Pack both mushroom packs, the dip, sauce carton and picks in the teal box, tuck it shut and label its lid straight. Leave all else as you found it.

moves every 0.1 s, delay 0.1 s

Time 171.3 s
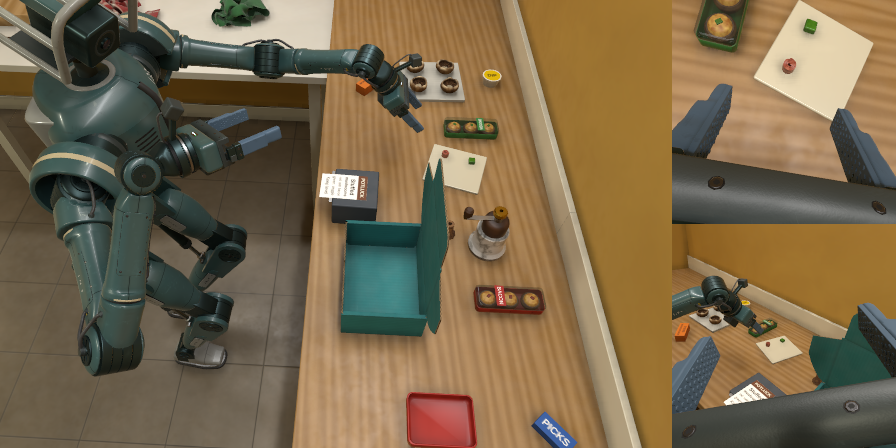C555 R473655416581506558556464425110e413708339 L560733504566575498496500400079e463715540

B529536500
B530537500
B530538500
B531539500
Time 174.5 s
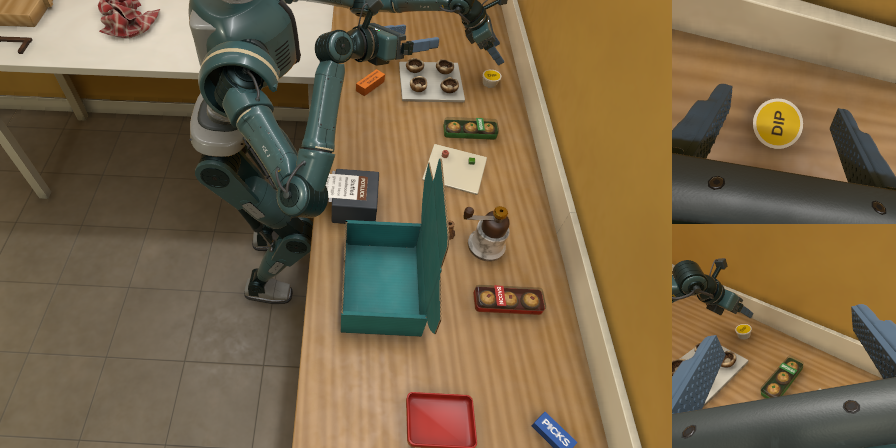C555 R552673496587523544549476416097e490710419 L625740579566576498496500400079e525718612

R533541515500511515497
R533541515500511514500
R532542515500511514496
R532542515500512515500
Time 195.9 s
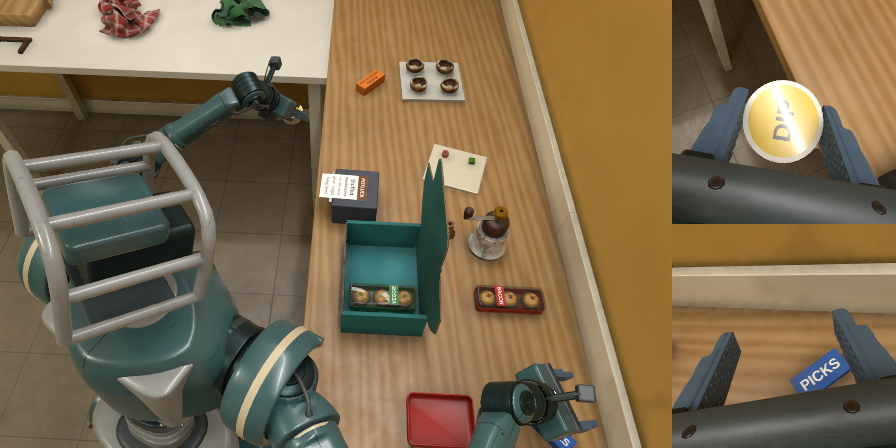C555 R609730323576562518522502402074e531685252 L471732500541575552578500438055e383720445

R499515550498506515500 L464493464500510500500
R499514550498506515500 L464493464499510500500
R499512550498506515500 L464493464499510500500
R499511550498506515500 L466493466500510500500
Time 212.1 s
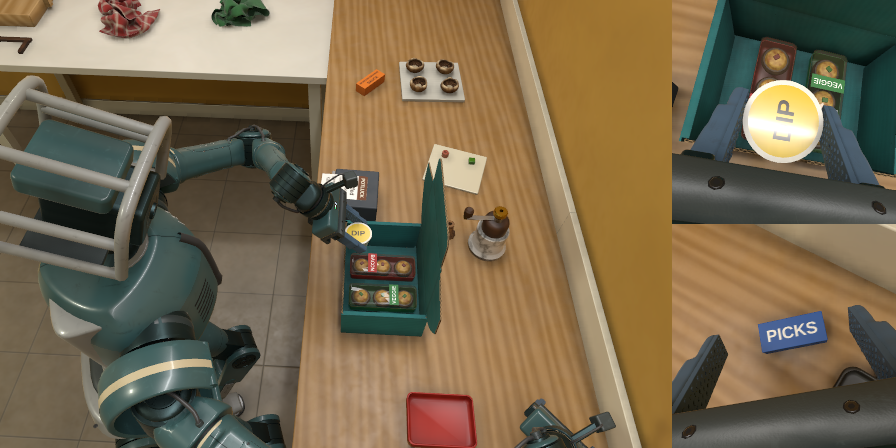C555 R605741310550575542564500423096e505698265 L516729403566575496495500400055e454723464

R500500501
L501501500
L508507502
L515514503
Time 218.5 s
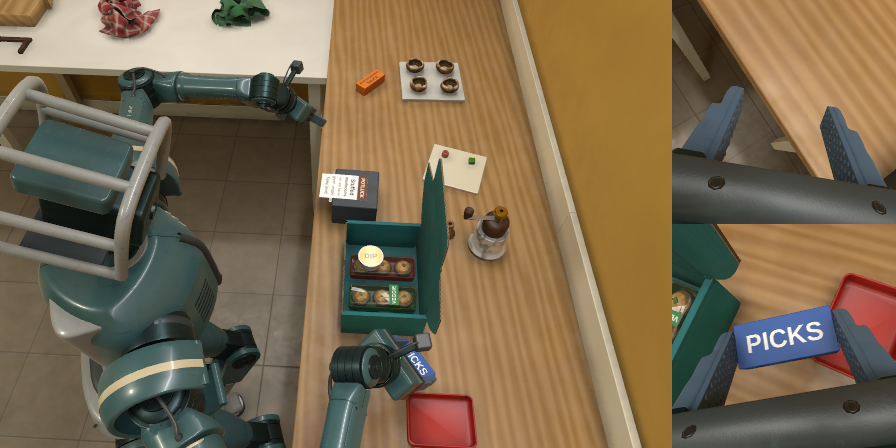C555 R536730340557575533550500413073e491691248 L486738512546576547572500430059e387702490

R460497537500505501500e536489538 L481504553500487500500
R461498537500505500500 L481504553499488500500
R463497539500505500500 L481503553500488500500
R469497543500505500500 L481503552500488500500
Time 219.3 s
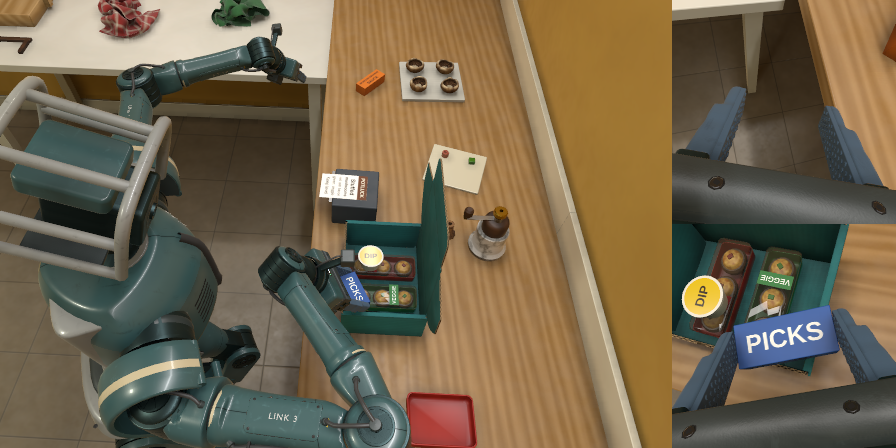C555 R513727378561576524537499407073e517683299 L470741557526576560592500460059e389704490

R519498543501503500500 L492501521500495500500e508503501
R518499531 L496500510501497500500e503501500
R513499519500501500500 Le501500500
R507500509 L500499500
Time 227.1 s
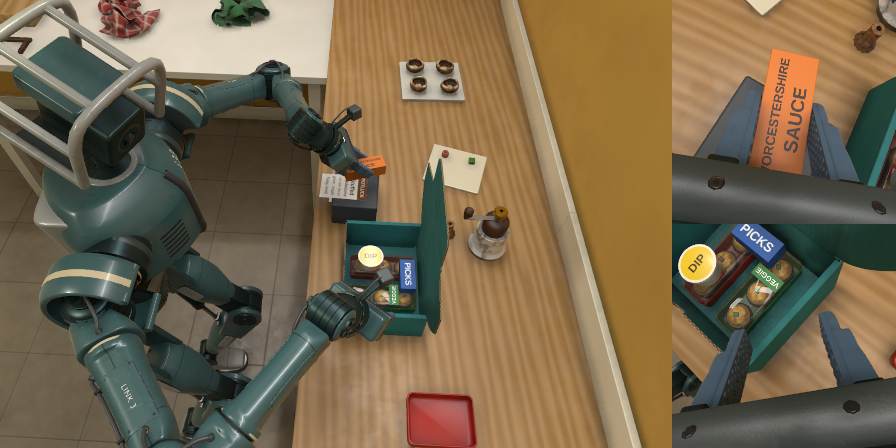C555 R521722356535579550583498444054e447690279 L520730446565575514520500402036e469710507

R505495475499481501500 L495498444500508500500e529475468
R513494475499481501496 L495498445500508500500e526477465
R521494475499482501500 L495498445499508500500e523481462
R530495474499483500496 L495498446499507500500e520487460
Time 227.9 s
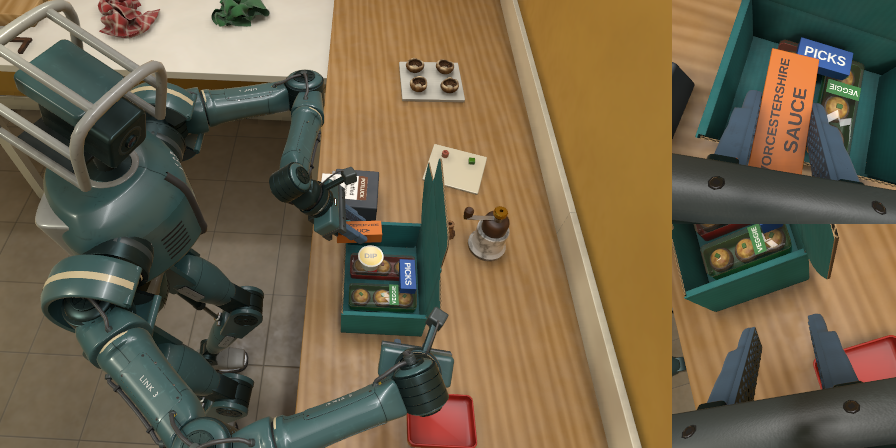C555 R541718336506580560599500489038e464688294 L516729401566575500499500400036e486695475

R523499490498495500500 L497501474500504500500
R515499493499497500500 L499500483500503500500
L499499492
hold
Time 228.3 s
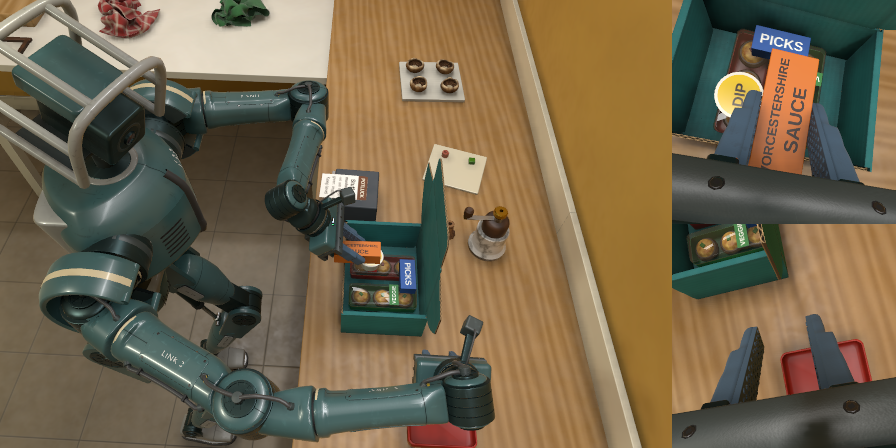C555 R547717333503581559600500495035e472686305 L516729393565576497495500400036e487695468

hold
R501501499
hold
hold
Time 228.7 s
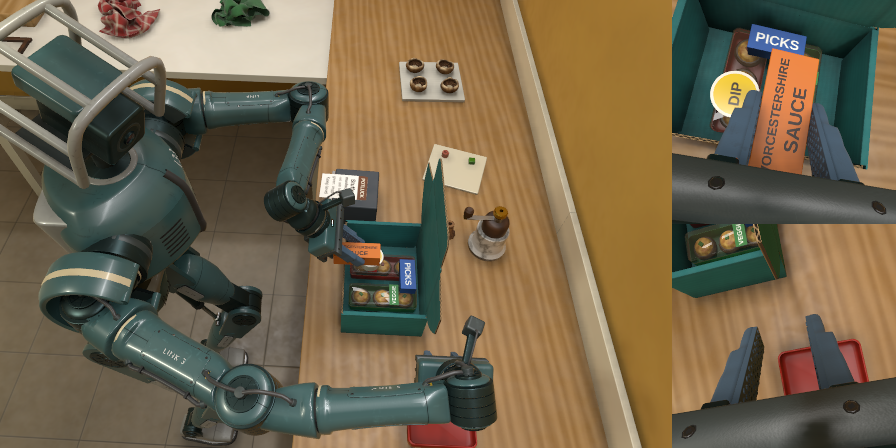C555 R547718333503581559600500495035e472686305 L516729393565576497495500400036e487695468

L506504496
L513509491
R500500500 L521516486
L524521484
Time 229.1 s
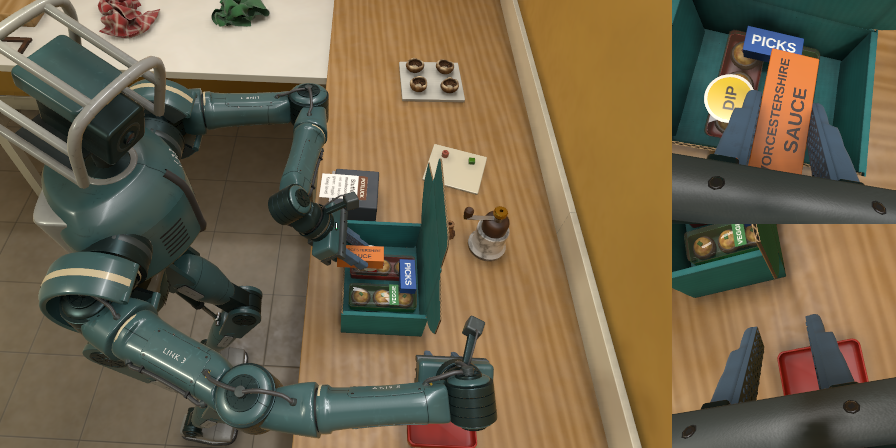C555 R547718333503581559600500495035e472686305 L521733390565576497495500400036e488696465

L519526487500499500500
L510530493
L504531497499500499500
L502529500
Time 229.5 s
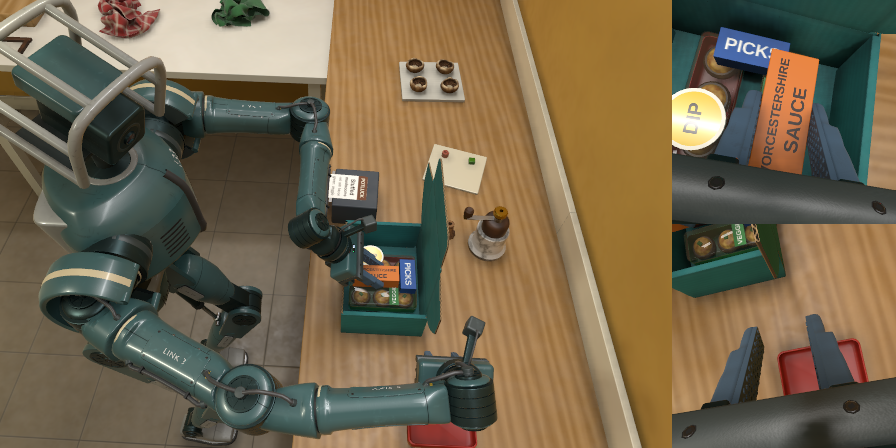C555 R547718333503581559600500495035e472686305 L526744386565576498496500400036e487703462

L500522500
L500514500
L500510500
L500508500
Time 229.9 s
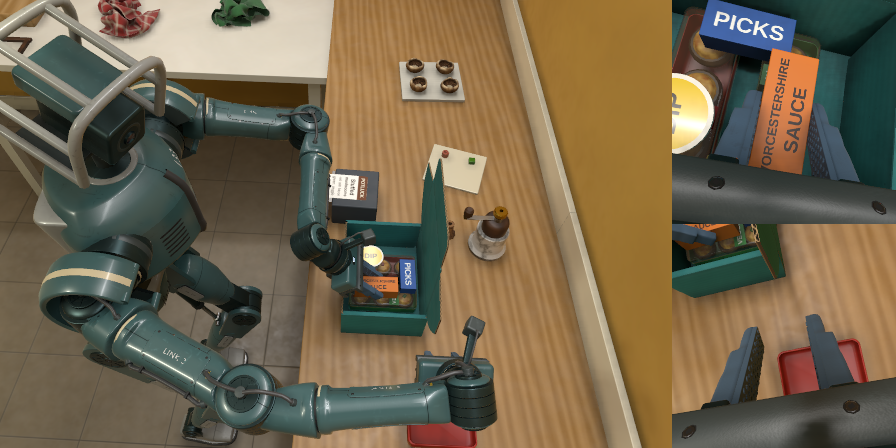C555 R547717333503581559600500495035e472686305 L526753386566575497496500400036e487707462

L500505500
hold
hold
hold
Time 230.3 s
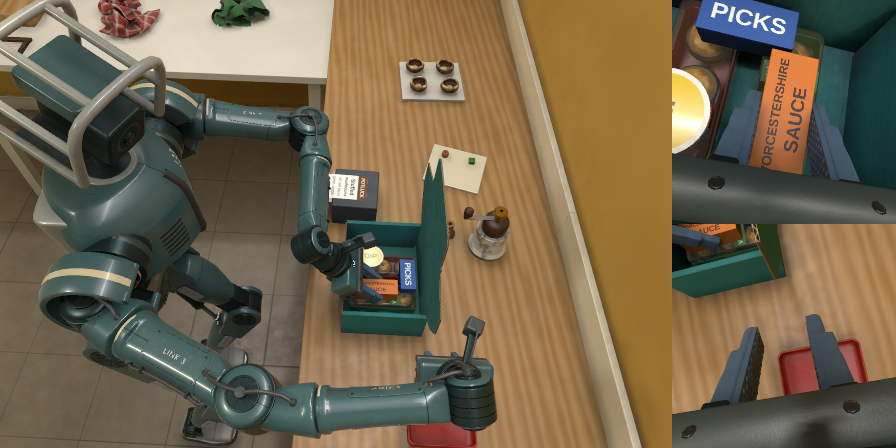C555 R547717333503581559600500495035e472686305 L526754386566575497496500400036e487707462

L500501500500500500511
hold
L500500500
hold
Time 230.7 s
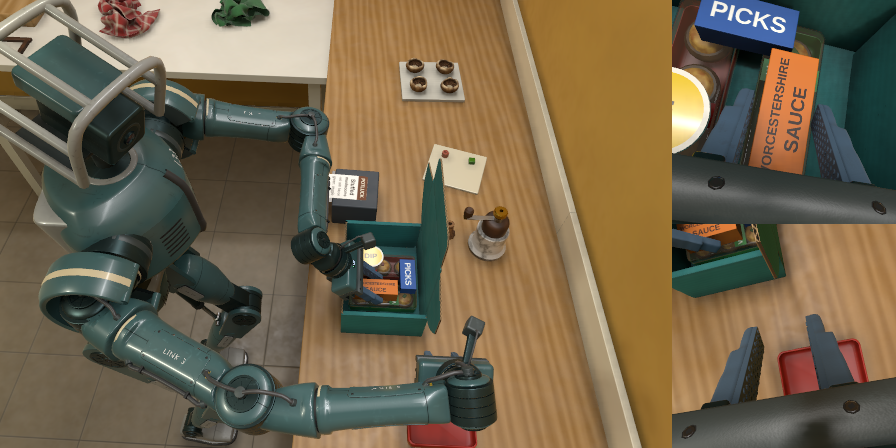C555 R547718333503581559600500495035e472686305 L526754386566575497496500400047e487707462

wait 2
R501503509 L498490500
R502505519500499500500 L496478500
R502506522 L495465501
R502505518 L494458503500501500500
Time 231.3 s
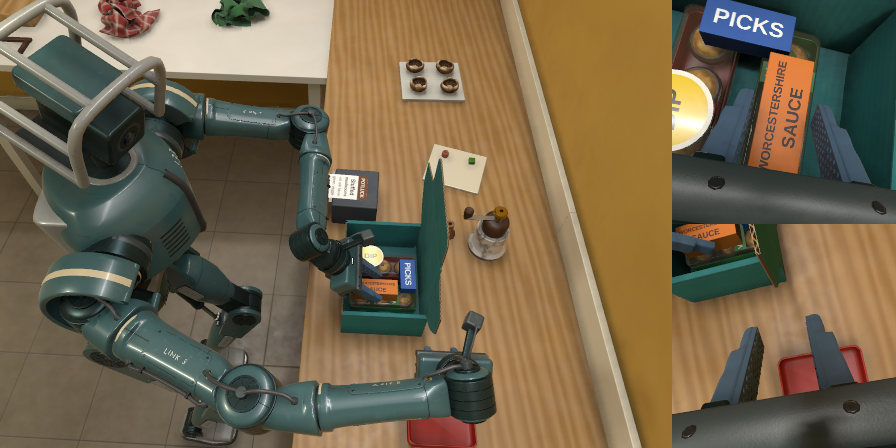C555 R548719339502581559600500496035e473687306 L525746386566575497496500400047e487703462

R501503510 L498459514501506501500
R500501504 L502465526501512501497
L507474536501516501500e492484551
L509480540501518500500e486489557
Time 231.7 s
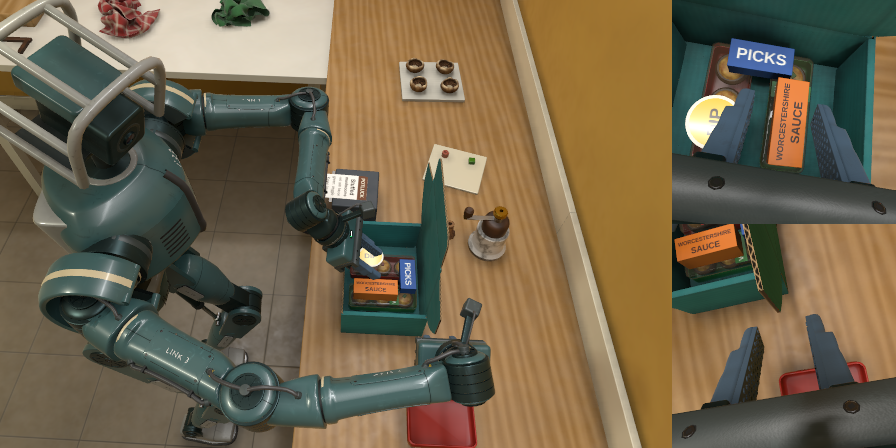C555 R548720342503581559600500496035e473688307 L525731396564576488481501402044e486695476

L510483542501519500500e481494557
L510484543501519501500e477496554
Re500499500 L509485543501519501500e474496549
L509484542501520501496
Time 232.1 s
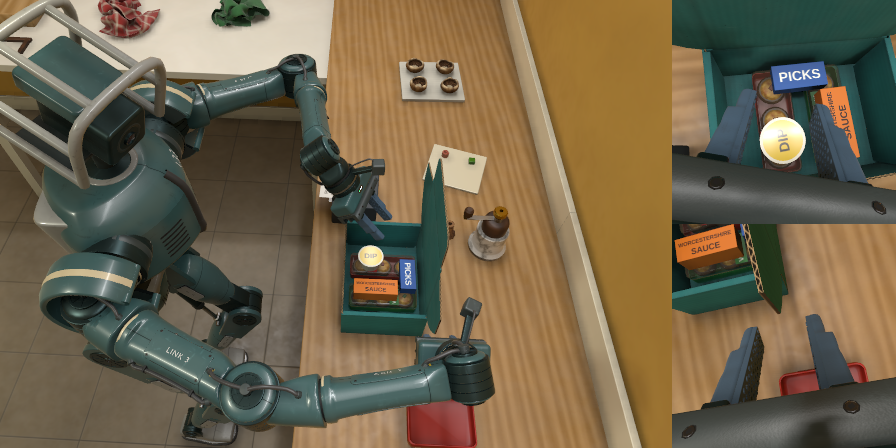C555 R548720342503581559600500496035e473688306 L529724412558577474457501410044e476693500

L509484542501520501500
L508484543501519501500
L508485543501520501500
L508485542501520501497
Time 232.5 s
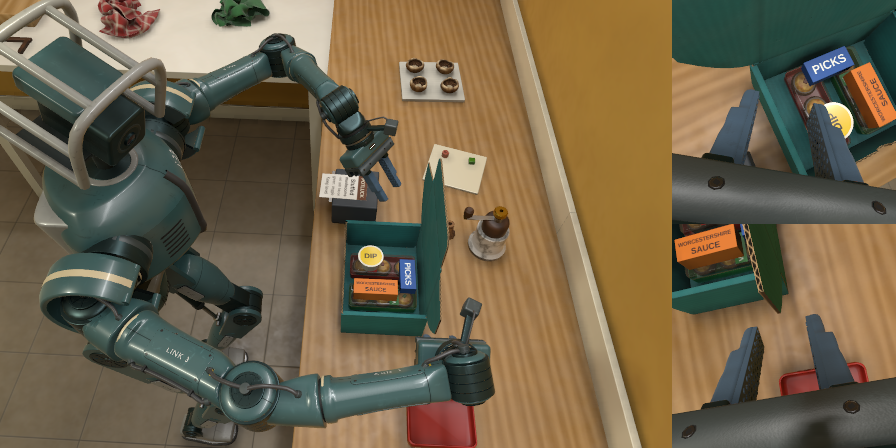C555 R548720342503581559600500496035e473688307 L533716433546578457431501428040e465693514

L508486538501520501500
R500500500 L509489534502520500500
L511493528502520500500
L512496523501520501500
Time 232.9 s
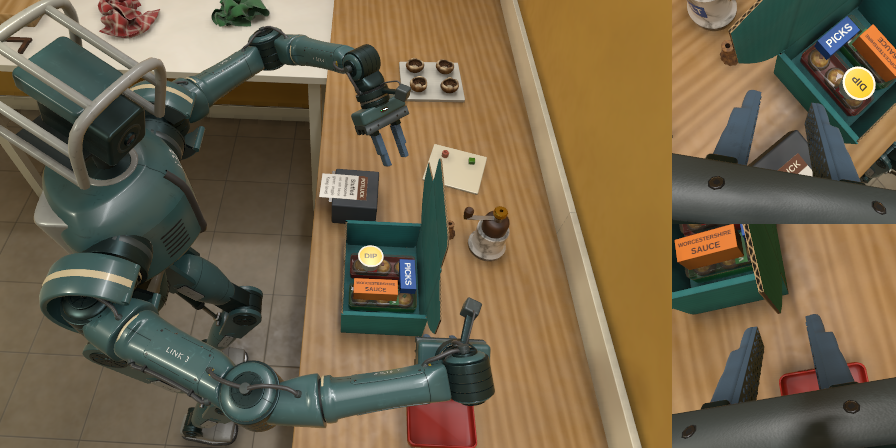C555 R548720342503581559600500496035e473688307 L537712447534579449415502447037e463693516

L514501516501520501500
L516504510501519500500
L518508503501519500500
L519511497501519501500
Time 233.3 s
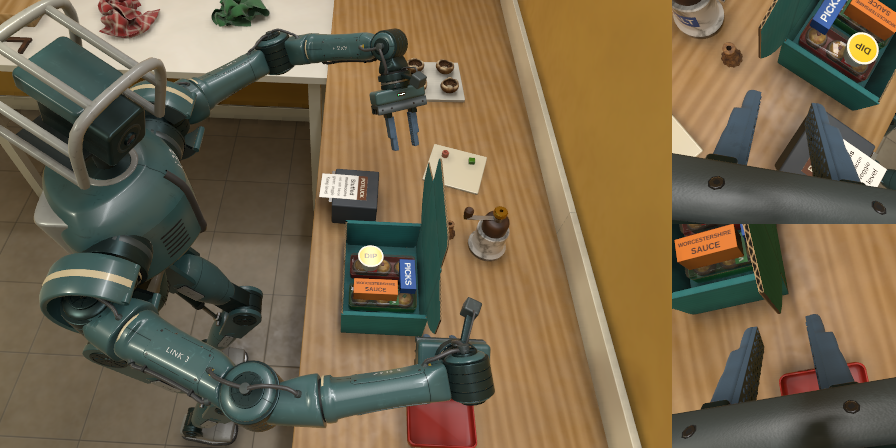C555 R548720342503581559600500496035e473688306 L543712453517580442404501473037e470693508

L519515491501518501500
L519516488501517500500
L515514489501513500500
L510509492501508500500
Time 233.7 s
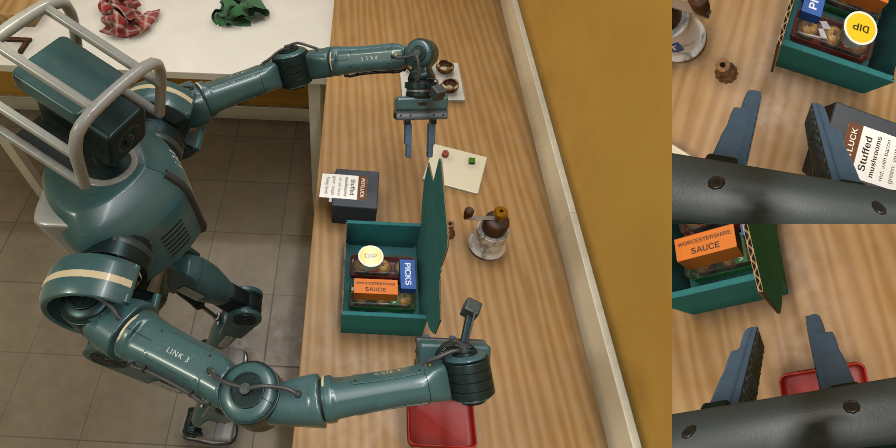C555 R548720342503581559600500496035e473688306 L551718449500580441400500500037e481692492

L505505497
hold
hold
hold
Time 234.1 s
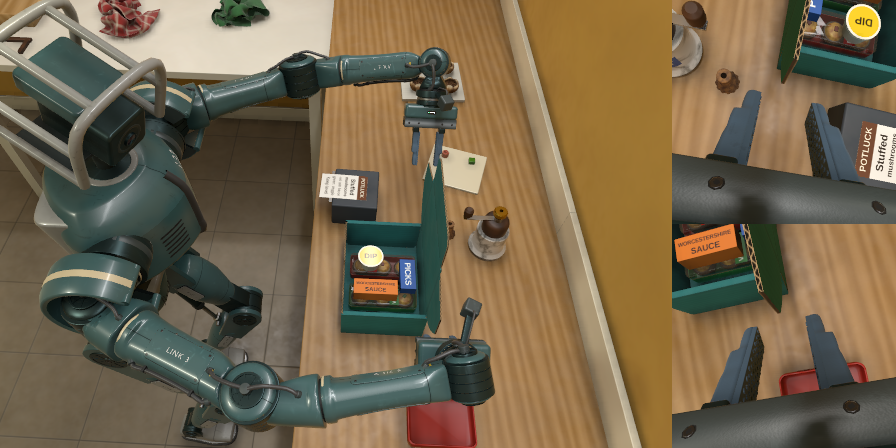C555 R548720342503581559600500496035e473688307 L553720448497581441400500504037e482691488

R499502505500500500496 L501505494500499500496
R499504510500501500500 L501509488500498500500
R499506515500501500496 L500512483
R499508517500500500496 L500513482
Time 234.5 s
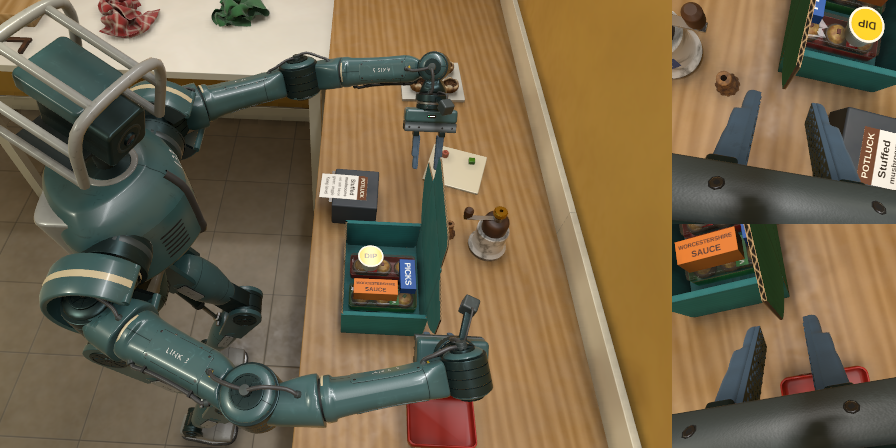C555 R548721345503581559600500495029e472689306 L553722445498581441400500503037e482693488

R500508516500500500496 L500511483
R500507513500500500496 L500508486500500500496
R500504507500500500496 L500504492
R500502502500501500496 L500501498500499500496
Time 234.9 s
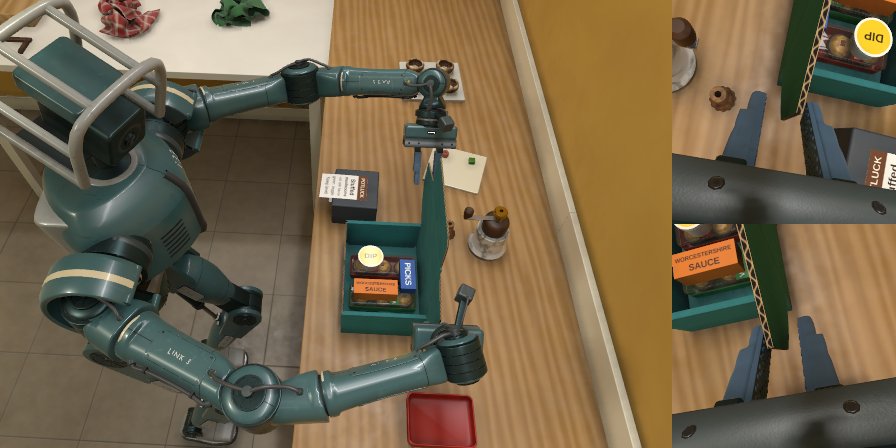C555 R548724351503581559600500495021e473690306 L553727438498581441400500503029e483696487

R499500500500504500496 L499500500500496500500
R496500501500507500496 L496500500500493500496
R493500501500512500496 L493499500500488500500
R491500501500516500496 L492499500500484500496
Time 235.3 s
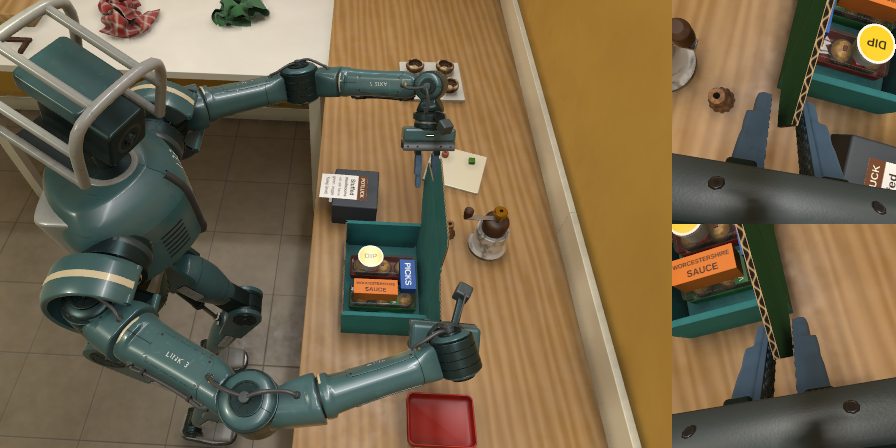C555 R547724351509581558599500484013e470691301 L552727438505581442400500492021e480697493

R490500502500518500497 L491499499500482500500
R490499503500519500497 L491500498500481500496
R490499504500519500500 L490500497500481500500e484498523
R490499504501519500497 L490500497500481500497
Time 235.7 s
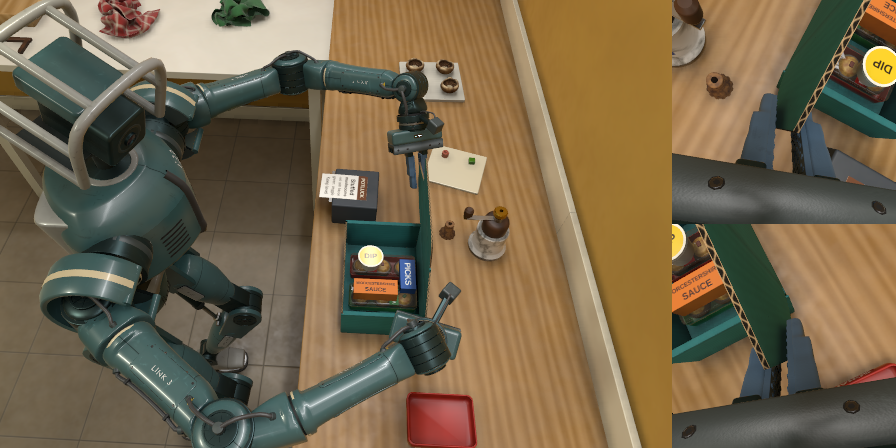C555 R543724352523581554592500461007e462690291 L548727437519581444405500468013e474698503

R491499506501519500500 L491500496500481500500
R492500505500519501500 L491501495500480500497
R493501506500519501500 L492500494500480500500
R492501506501520501500 L493500494500480500500
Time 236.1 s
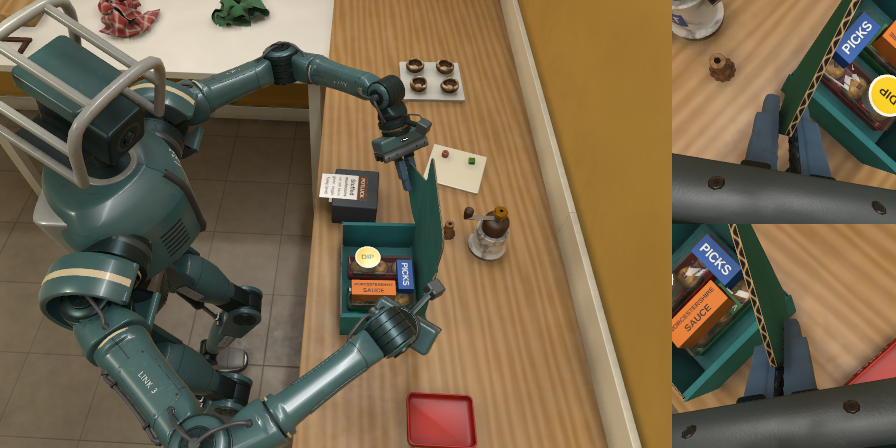C555 R539724355537581545578499437003e457687287 L544727435534581452418501443008e470696509

R493501507501520501500 L494500494500481500500
R493501508500519501500 L495500493500480500497
R494501509500519501500 L495500492500480500500
R494501508500520500500 L495500494500480500500
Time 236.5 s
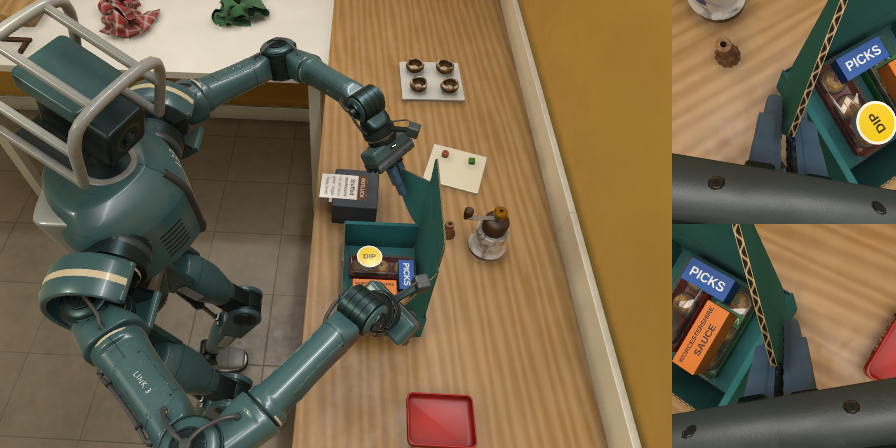C555 R536724358550581531554499416003e457684287 L540727431547581464439500420003e470695508

R495502508500520500500 L495500494500480499500
R495502508500520499500 L495501493500479499500
R496502508501519499500 L496501492500479498506
R496502509501519499500 L496501492500480498500
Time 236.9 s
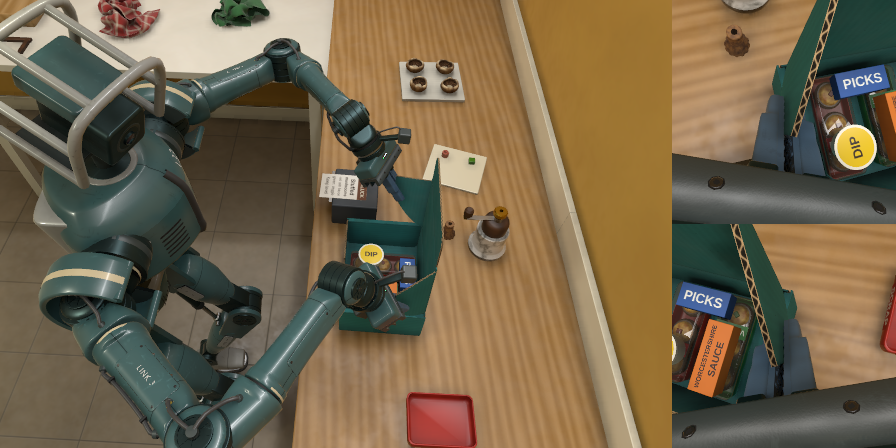C555 R534724362559579517528499404003e460681291 L538727428557579479464501407004e473694504

R496503510500520498500 L496501491499480498500
R496503510500520497500 L496502491499480497500
R496504509501518495500 L496503491499480495500
R496506508501517493500e512499516 L495505492499482492500
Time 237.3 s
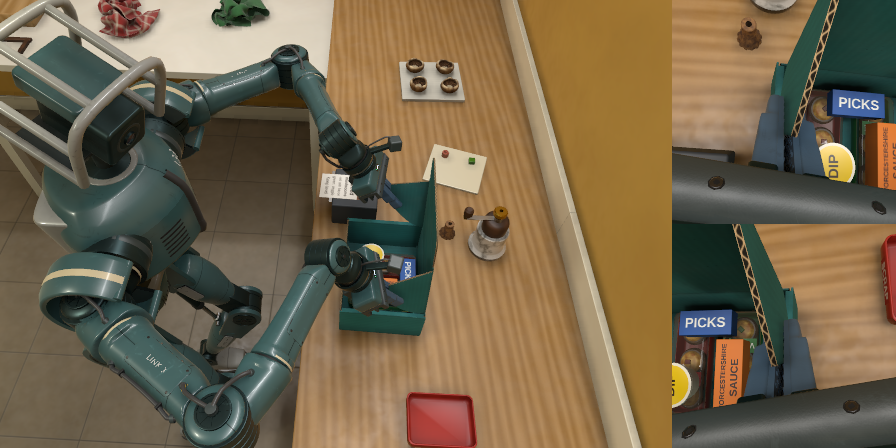C555 R532725366564577502503499400003e466680298 L536728424564577492488500401004e478694497

R493509506501512489500e508503510 L493508495499488488500e506504490
R491512503500505485500e503507502 L492511499499494484500
R491514500499500483500 L492513502500499483500
R492515498498498483500 L493513503501501483500
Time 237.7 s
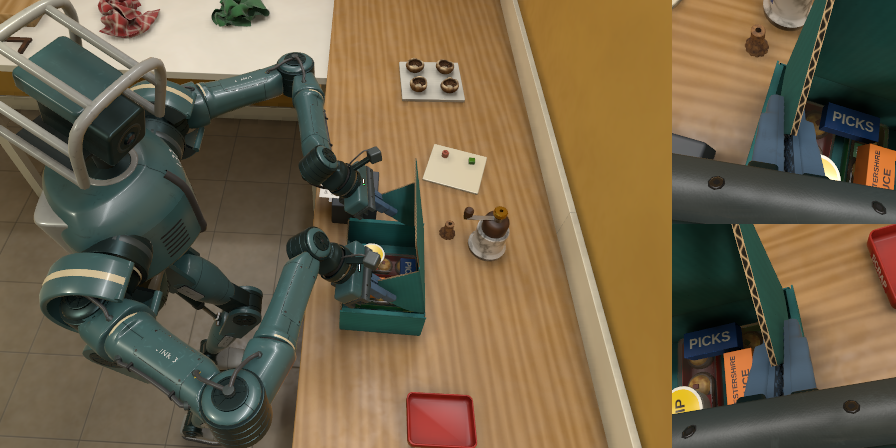C555 R529728368578562493491501400003e468683300 L533731422578562500501498400004e478698496

R494514498498497486500 L495512503502502486500
R496512497498497490500 L496509500502502489500e501493498
R496511498499497492500e500507499 L497508499502502490500e505461491
R496510502500497493500e505483511 L497508497502502492500e509440479
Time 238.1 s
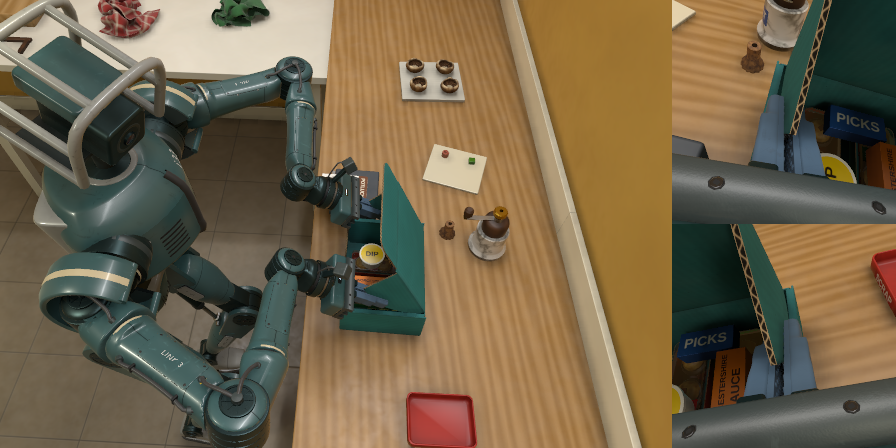C555 R527733368590542496496499400003e468688299 L530736422591542496496499400003e478694496

R497508499499498495500e507457522 L498506501503501494500e507435470
R498505497499499498500e504462519 L500503503e503455476
R499503496e500483507 L501500503501500499500e500481490
Re498496498 L502500502501499500500
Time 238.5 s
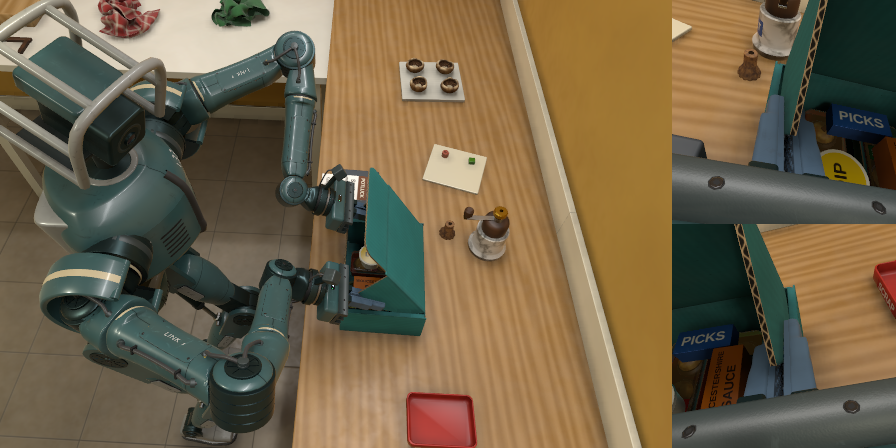C555 R526735368593537496496498400003e470675306 L529738423592538494494500400003e480676488

L502500501
hold
R500500500500500500500
hold
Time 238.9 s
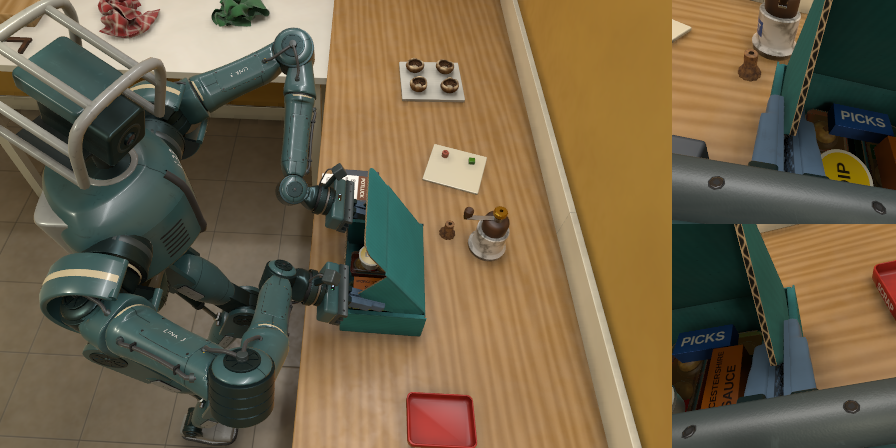C555 R526735368593537496496498400003e470675306 L529738423593538494494501400004e480676488

hold
hold
R500500500500500500500
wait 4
R500500500500500500515
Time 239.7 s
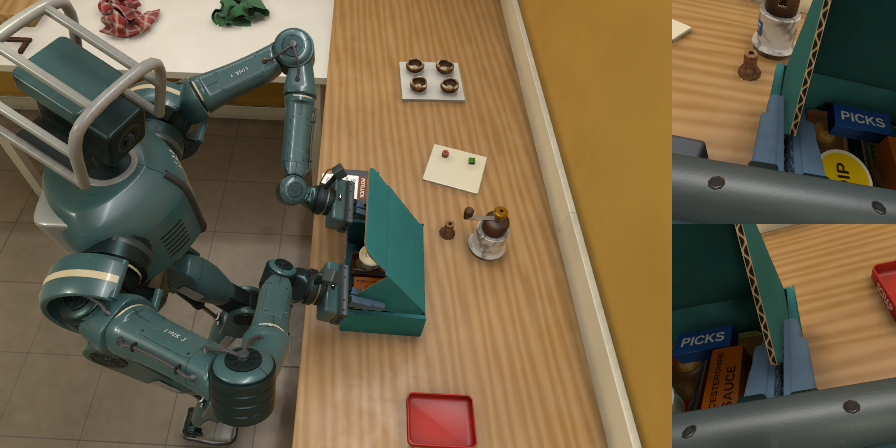C555 R526735368593537495496498400002e470675306 L529738423592538494494501400004e480676488

hold
hold
hold
R498501499500499502500
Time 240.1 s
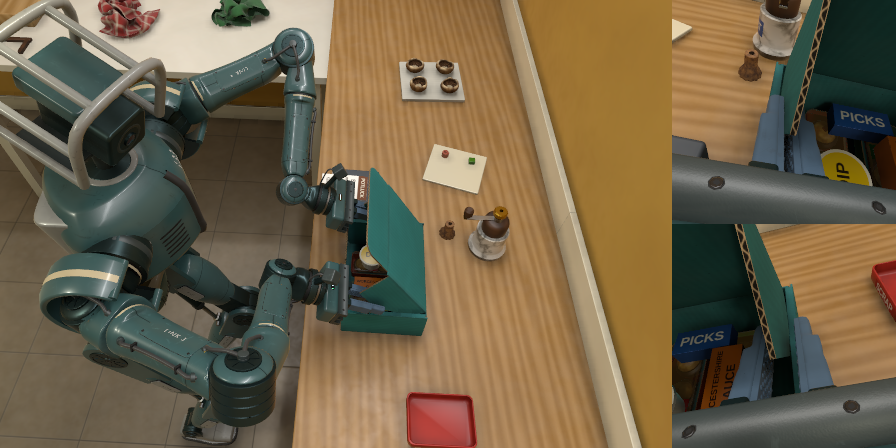C555 R526735368593537495496498400017e470675306 L529738423592538495494501400003e480676488

R493503499501499506500
R486503499501499510500
R480502500501500514500
R477499498500500517503e488482491
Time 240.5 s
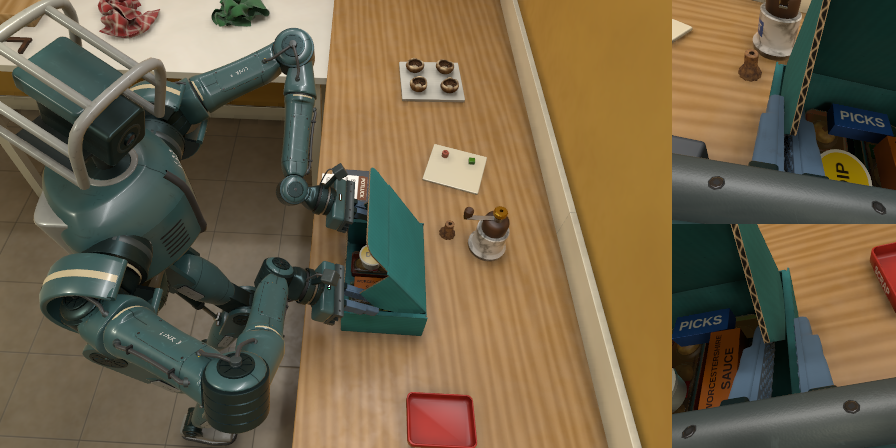C555 R521736367587549497497499400017e468673303 L529738423592538495494501400003e480676488

R477497497500497518500e483480487
R485491490499493515506
R496482481499487509500
R504476475499483505507
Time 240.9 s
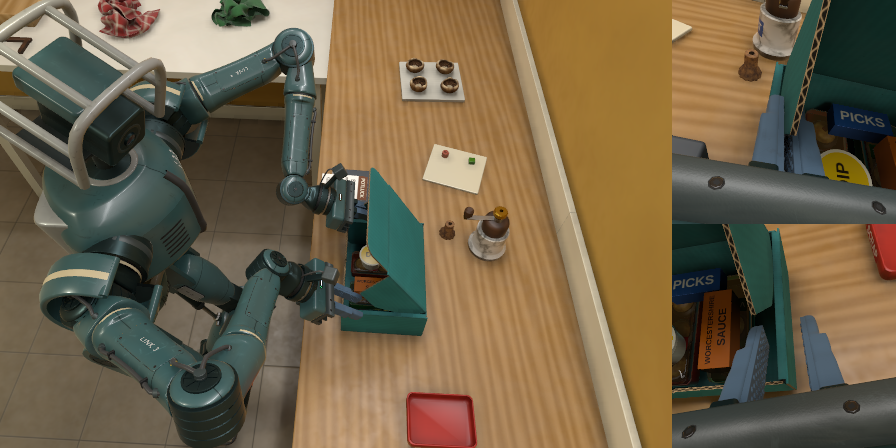C555 R514731363575566504508498400027e456666293 L529738423592538495494501400003e480676488

R506474474499481503500e452508457
R507474477499481503507e458510467
R509474482498481503500e468507478
R511474489498481503505e481504489
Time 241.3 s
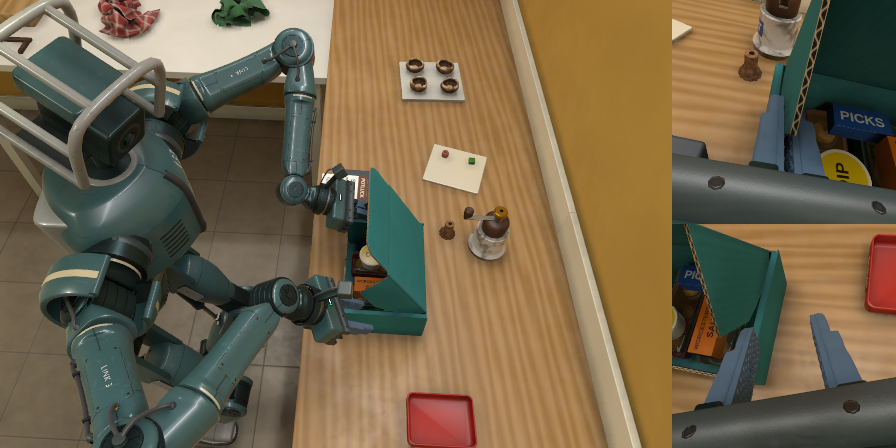C555 R517720353568570523535497406041e439669279 L529738423592538495494501400003e480676488

R514475496498481503500
R516475502498481503505
R517475507499481503500
R518476510499481503506
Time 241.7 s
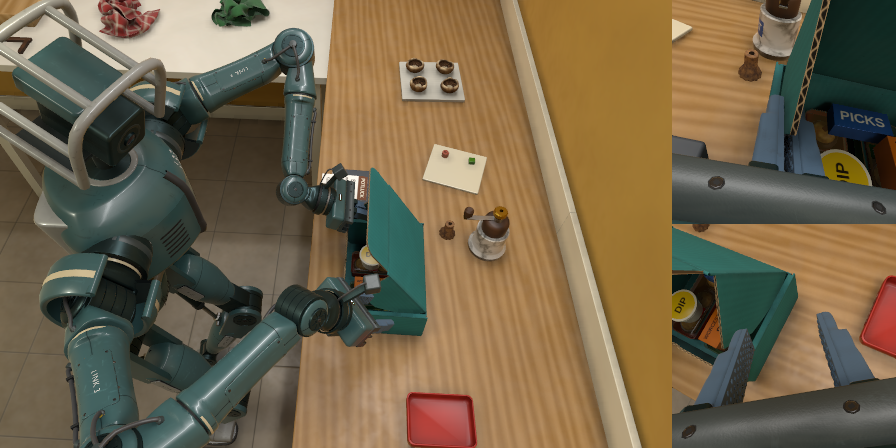C555 R524709353556573539559497419051e439668279 L529738423592538495494501400003e480676488

R518476511498481503500
R517476511498481503505
R517475510499481503500
R517476510499481503505
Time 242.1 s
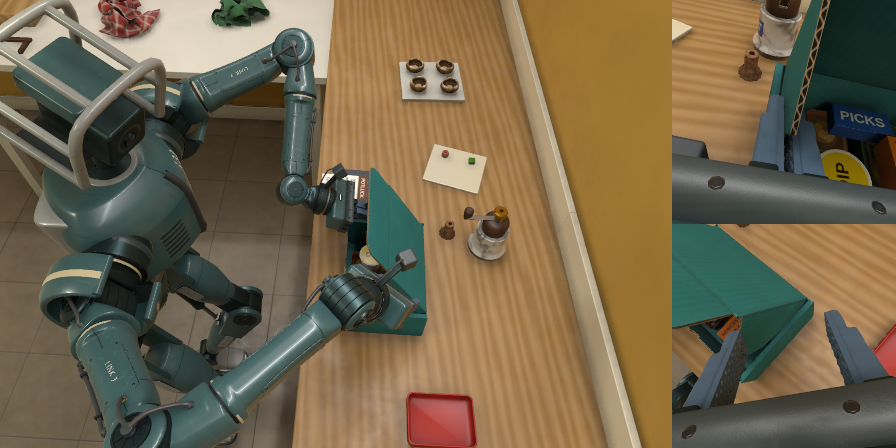C555 R531698357540576551579499439062e449666286 L529738423592538495494501400003e480676488

R517476512499481503500
R514479518499481503504
R511485526499481503500
R506492536498482502500
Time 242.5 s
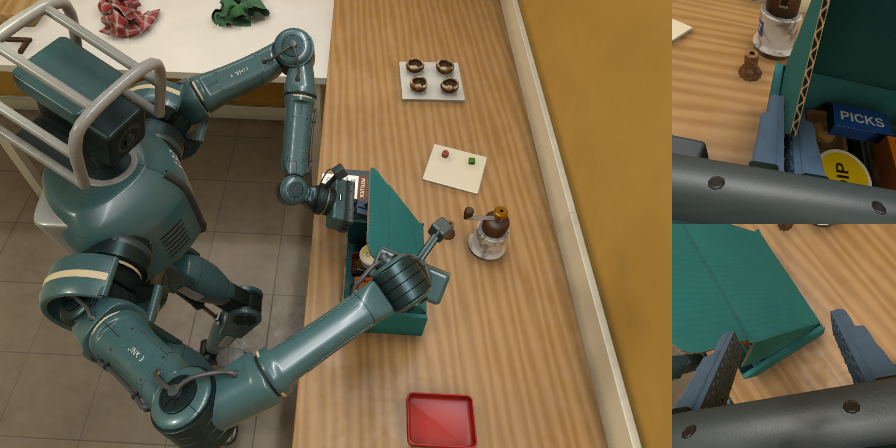C555 R537689367518579559594503467071e462665299 L529738423592538495494501400003e480676488

R502498546499483502500e525495541
R498502551499484502500
R496505550499486502500
R496505541499489502500
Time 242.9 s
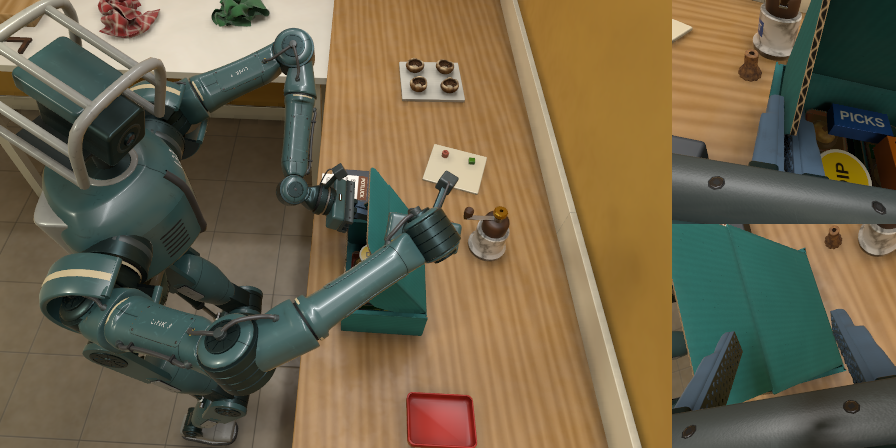C555 R536690385503580560599506487071e472664317 L529738423592538495494501400003e480676488

R498504529499493501500
R499502516500496500500
R500501506
hold
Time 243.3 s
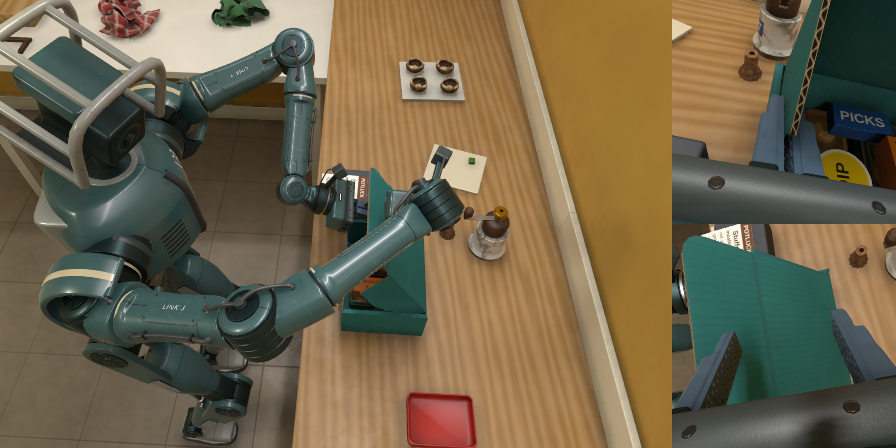C555 R536691394498581559600507495071e475665324 L529738423592538495494501400003e480676488

hold
R493504502
R486509503500501499500
R482513503
R481516502500501499500
